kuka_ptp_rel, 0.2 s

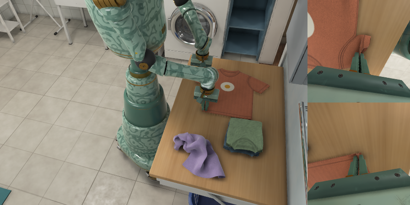R joints 12 -7 -9 65 148 92 74, 381 -145 814, 0 0 -100, -100 0 0, 5. L joints 25 18 -70 76 55 -83 -10, 318 97 815, 0 -2 -100, -100 1 0, 3. Torso joints 534. Base. Camera 438 -1022 1790, -24 64 -73, 96 28 -6

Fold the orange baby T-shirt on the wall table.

R: GRIP(6.5)
L: PTP_REL {A1 -0.04, A2 -0.19, A3 -0.03, A4 -0.27, A5 -0.14, A6 0.15, A7 -0.06}
L: GRIP(0.2)
